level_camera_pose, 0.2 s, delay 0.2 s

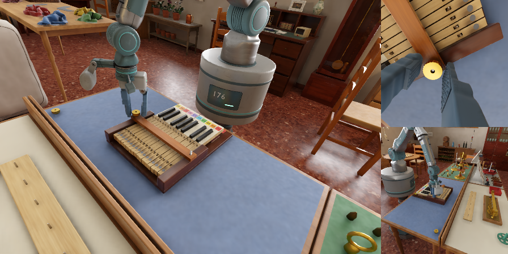R -177 395 581, 0 100 0, -100 0 -7, 36. Base. Camera 1196, 6 60 80, 100 -10 0
R456599395500600500400500493036 B500500500

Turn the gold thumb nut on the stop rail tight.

R458599392500600500453500412036
